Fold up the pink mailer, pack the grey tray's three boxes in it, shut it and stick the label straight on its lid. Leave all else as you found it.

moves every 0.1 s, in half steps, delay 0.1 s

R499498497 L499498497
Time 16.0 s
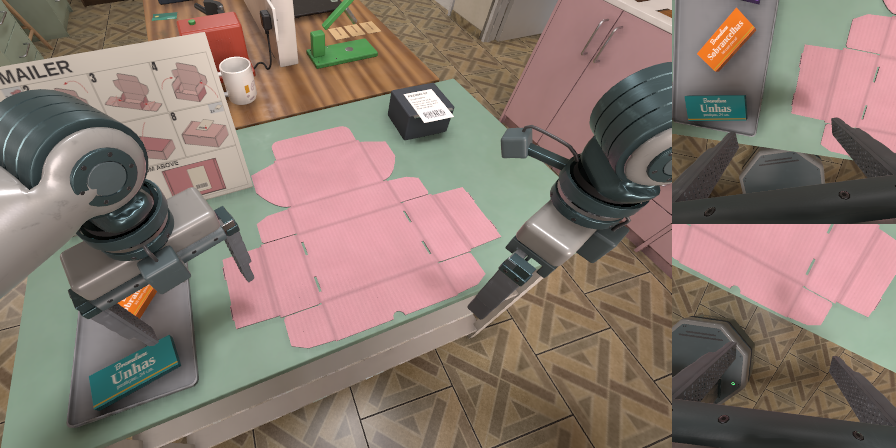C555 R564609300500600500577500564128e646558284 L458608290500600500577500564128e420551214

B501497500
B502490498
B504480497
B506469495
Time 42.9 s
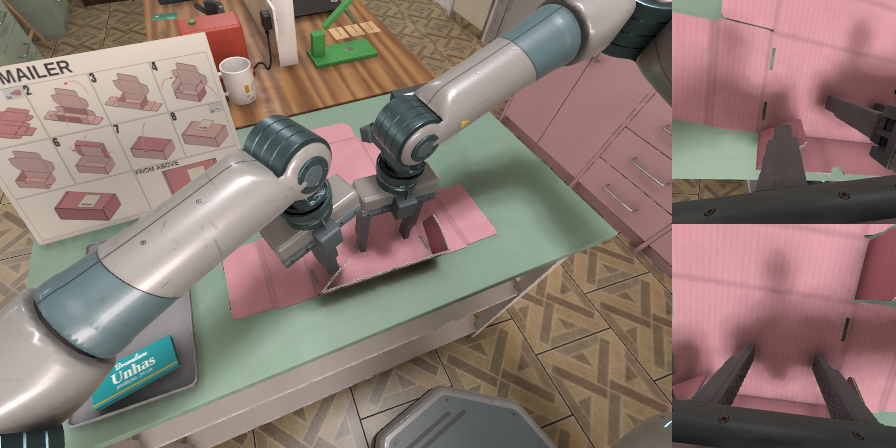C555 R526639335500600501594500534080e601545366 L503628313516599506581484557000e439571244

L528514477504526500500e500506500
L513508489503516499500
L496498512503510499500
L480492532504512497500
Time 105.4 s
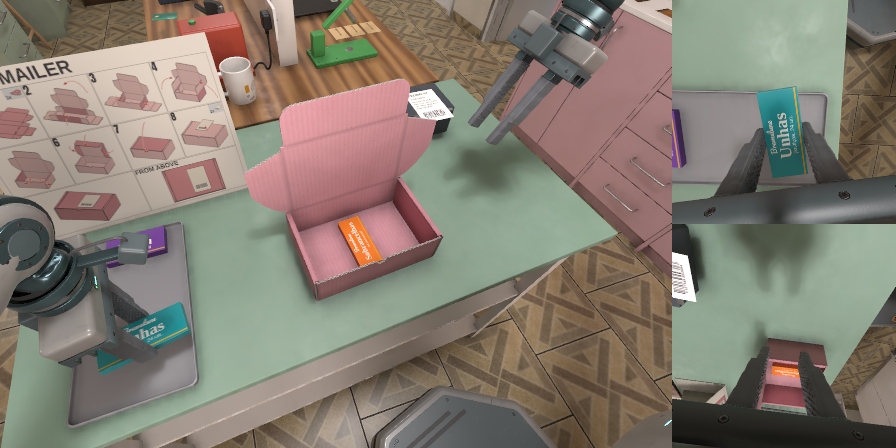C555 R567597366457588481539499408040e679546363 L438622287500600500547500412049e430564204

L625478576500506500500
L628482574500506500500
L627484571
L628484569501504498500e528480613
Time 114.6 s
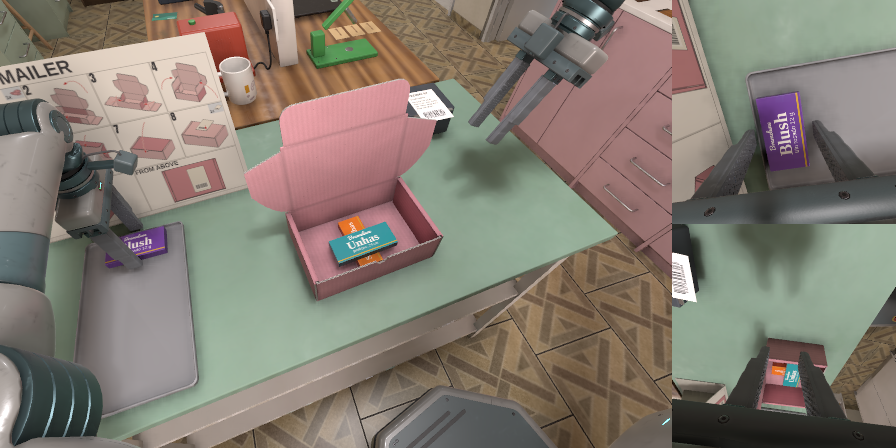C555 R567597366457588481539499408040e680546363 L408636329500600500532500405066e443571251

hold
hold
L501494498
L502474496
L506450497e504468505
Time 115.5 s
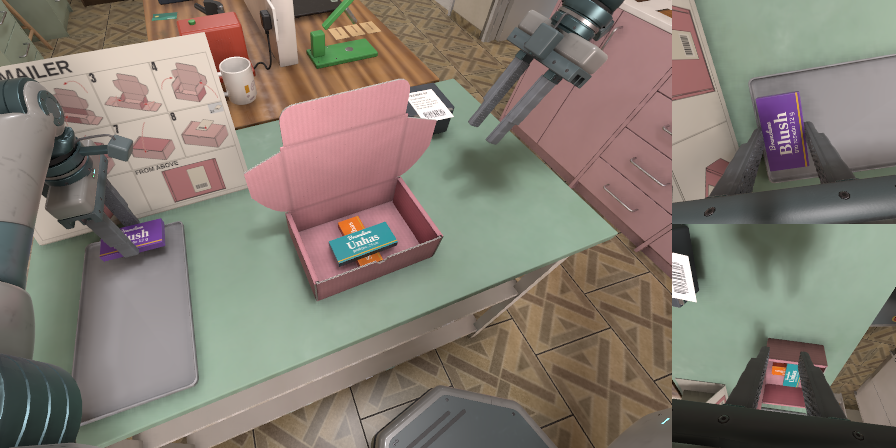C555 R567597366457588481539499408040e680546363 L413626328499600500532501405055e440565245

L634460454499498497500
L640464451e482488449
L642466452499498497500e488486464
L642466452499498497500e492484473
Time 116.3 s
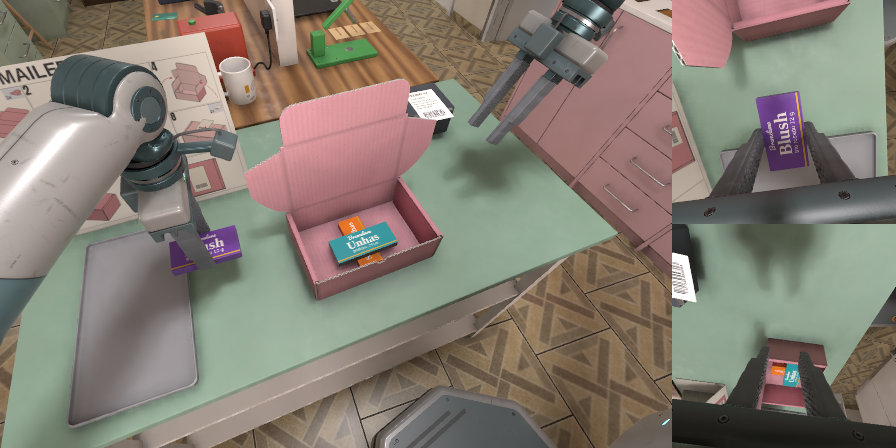C555 R567597366457588481539499408040e680546363 L456614314499600501534501406055e436560232

L648470471
L650474479499496497500
L652478491
L650484508499496497500e538474584
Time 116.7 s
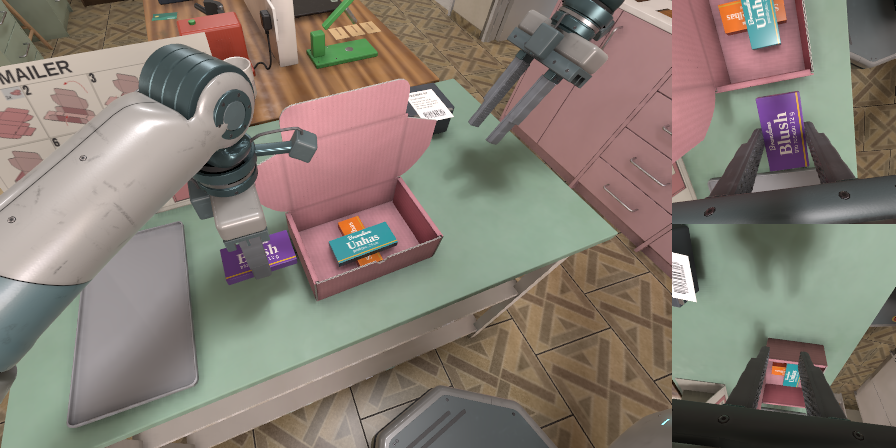C555 R567597366457588481539499408040e679546363 L480610309499600501536501407055e438556239

L642492536
L630500561499496497500
L616510581498496499500
L600516593501496498500
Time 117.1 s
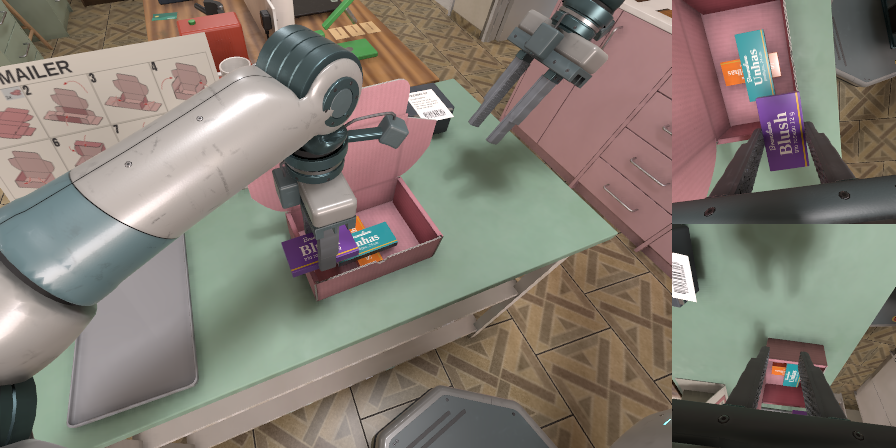C555 R567597366457588481539499408040e679546363 L504609317500600499538499407055e447553256

L581516585503496499500
L560512569503496499500
L537508541e537500545
hold
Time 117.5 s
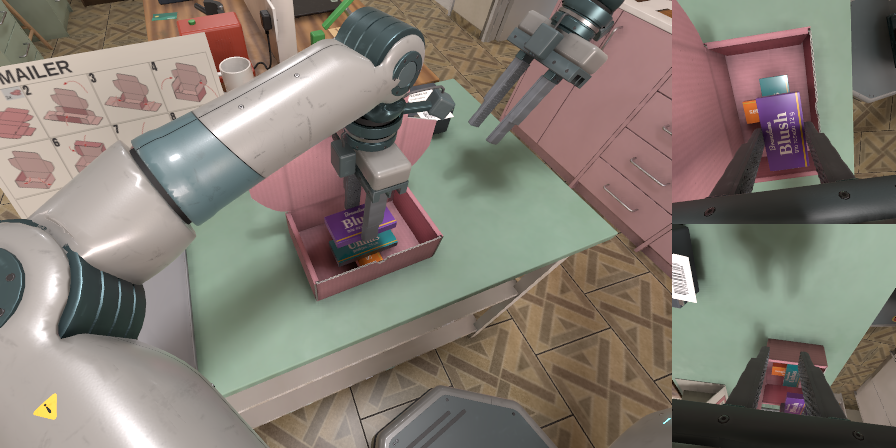C555 R567597366457588481539499408040e679546363 L515611329500600499540499408055e457554269

hold
L500498500
hold
hold
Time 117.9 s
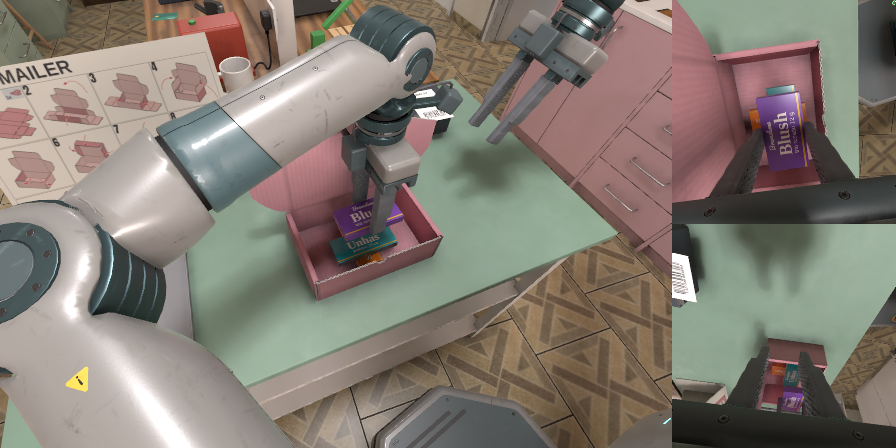C555 R567597366457588481539499408040e679546363 L516612331500600500540500408055e457554270

R483488498499500502500 L501520498
R463474496500500504500 L499546497
R435456494498500508500 L499572497
R413444494497500510500 L497580496
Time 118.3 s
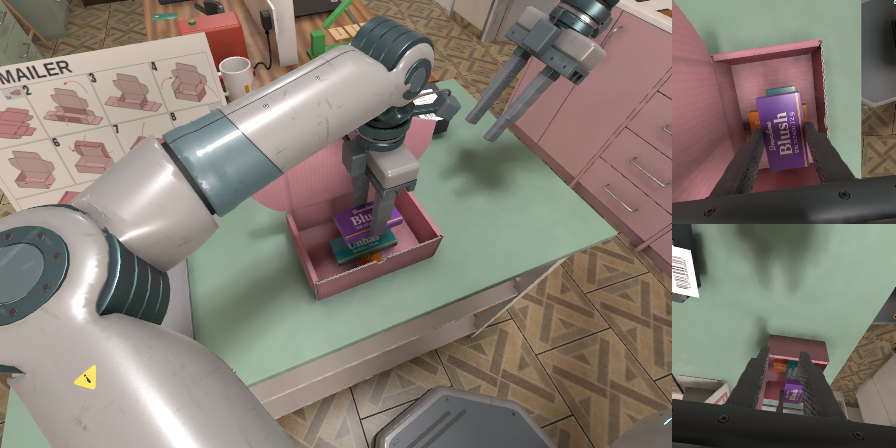C555 R563594366455587481539500408040e676545364 L516618331500600500540500408055e457557270

R397434492496498512500e419468520 L499572497
R391434491495498513505e413468519 L500558496
R393458488496498512500e414476517 L499534497
R400490483497500510500e420494518 L500516496502500501517
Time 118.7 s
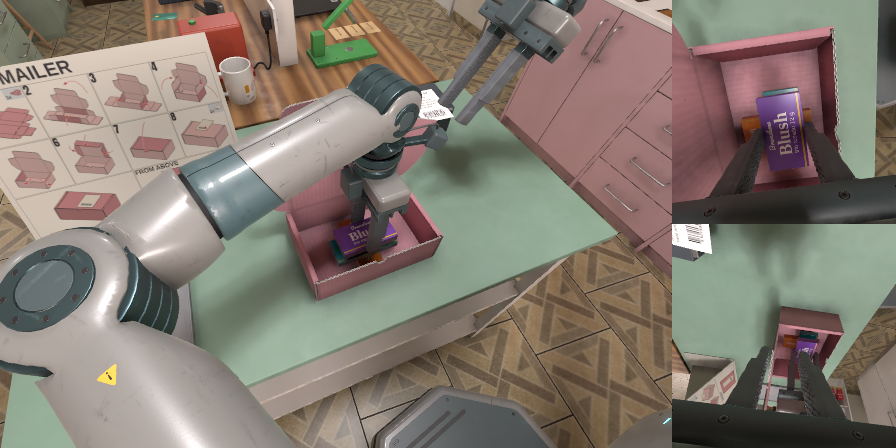C555 R546585365450584478540499408045e663539367 L516628331500600500540500408055e456564271

R414530478e431508518 L501504498
R431556476e443518517 L501496498
R443572476e450524516 L501476498
R448574474499500502495e453526516 L500450496
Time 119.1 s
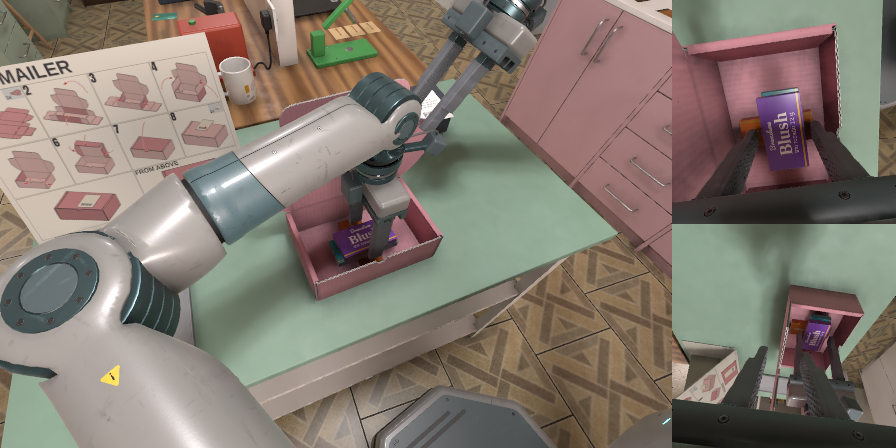C555 R534592362449583477540499408045e653541369 L516628331500600500540500408072e456564271

R455568478e457524513 L496416491
R463556480 L490392481
R477534488 L471386461498502495500
R489516492 L450394446498502487490
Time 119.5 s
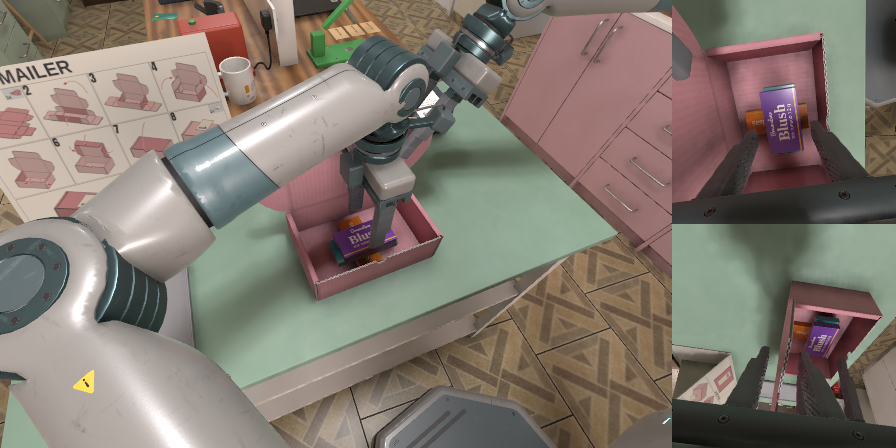C555 R527602359448582477540499408040e647544371 L514611328501600500540500408069e455555268

L427398447498502478500e441476411
L412400461498502470494e444484411
L403396482498502465500
L400398496500504462496
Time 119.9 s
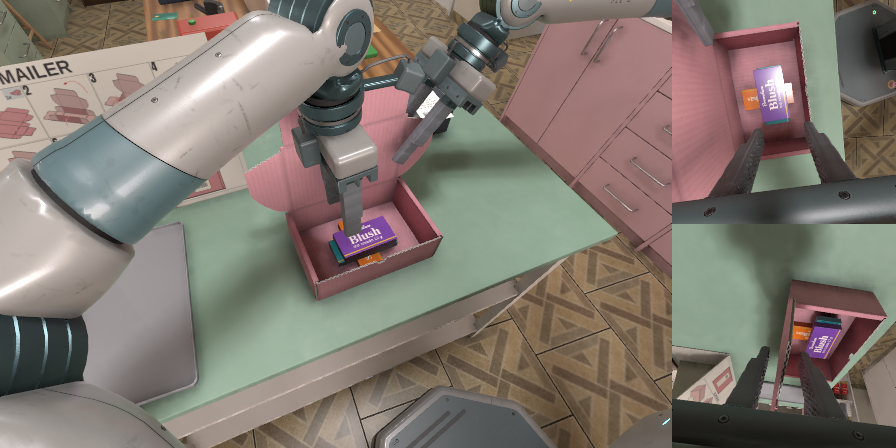C555 R527602358448582477540499408040e647544371 L502597322515599500538494408056e447551254

L398406516506502460500
L397420535512500457496
L400442555518498458500
L406464572523496458495e495532502
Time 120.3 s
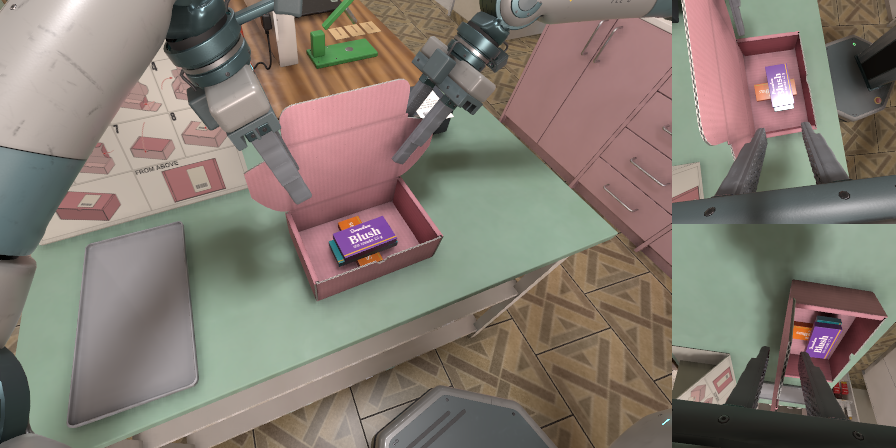C555 R527602359448582477539499408040e647544371 L486583327538593504535489407048e443554247

L413488585527494462500
L421512591531490464496
L431546585531490469500
L441580571526490473494
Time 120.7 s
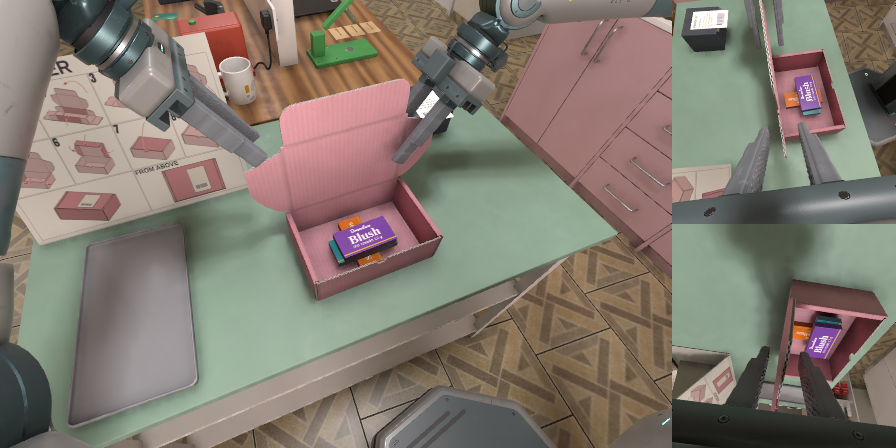C555 R527602359448582477539499408040e647544371 L472584340556581519537496407039e442561249

L459608542518494483500e491586495
L476620514509496491491e491580484
L491606495e489562474
L498584487503498499500
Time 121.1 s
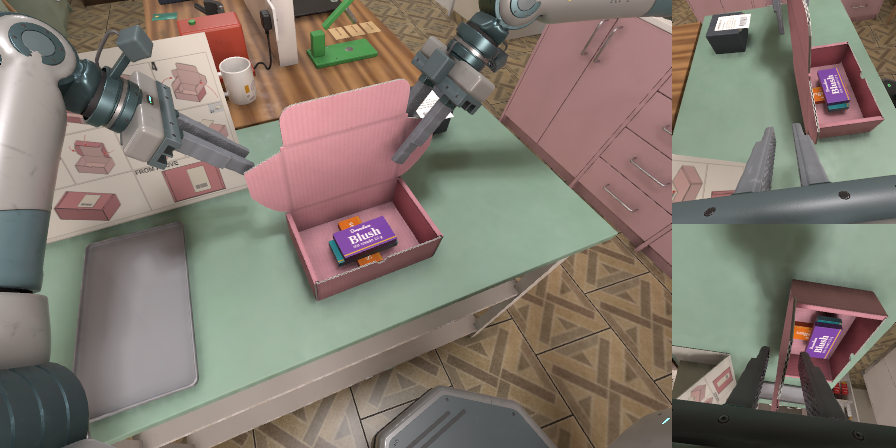C555 R527602359448582477540499408040e647544371 L466601345562574526539499408024e441574247

L500550491
R501498498
hold
hold
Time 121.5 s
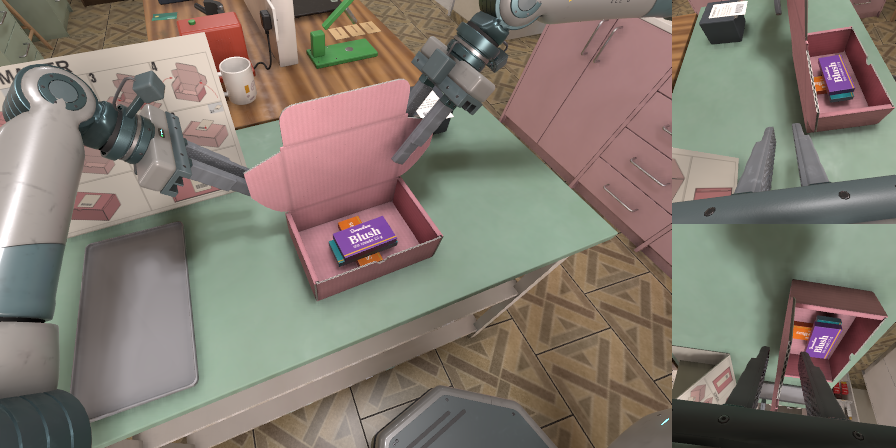C555 R527602358448582477540499408040e647544371 L466608344562574527540500408024e440578244

L501500498
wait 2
R501498498502500501500
R501496498501500503484 L502498496
L503498486499502502500
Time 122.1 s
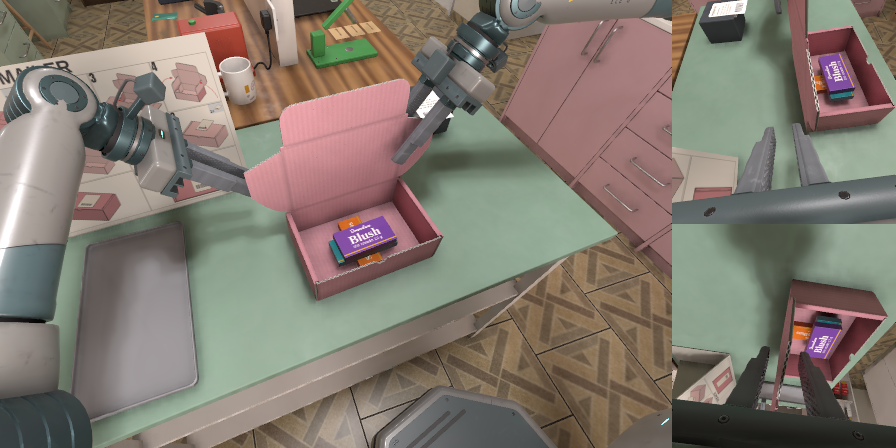C555 R527602358448582477540500408024e647544371 L466608344562574527540500408024e439578244

R499496497501502503483 L505498473499502502504
R499496497 L510498465
R499496497502500501495 L516500461500502500515
L523498465
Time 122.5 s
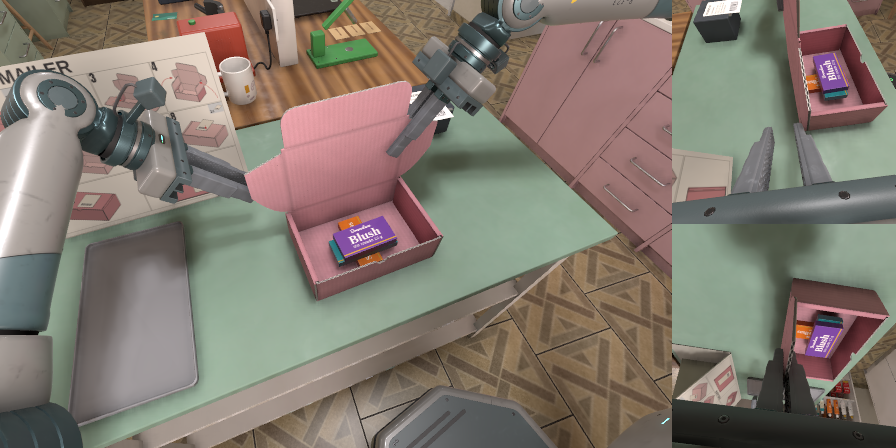C555 R526602358447582478539500408003e648544371 L467608340561575526539500408039e438578240

R501498498500500500500 L531498471500500500513
R502498501 L539498478
L546498482500500500507
L551498489
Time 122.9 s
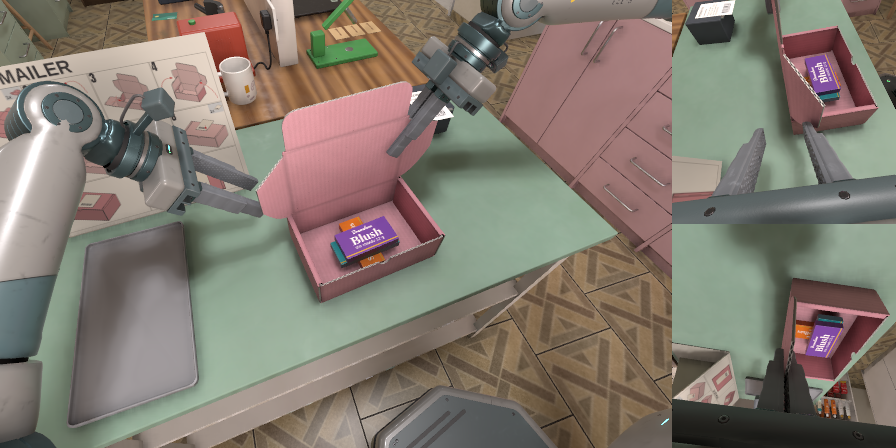C555 R527602358447582477541500409002e647545371 L472608336561575526539500408059e436580236

L553498495
L554498502
L555498507e505500512
R499498497 L556498510
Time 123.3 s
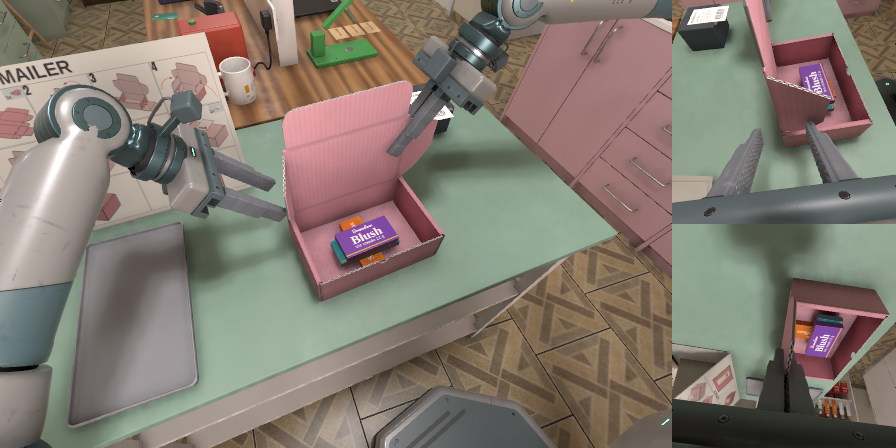C555 R527602359447582477540500408002e647544371 L480608336561575526539500408059e436580236

L553498511500500500485
L547498518
L537498524500500500480
R501496498 L523498528
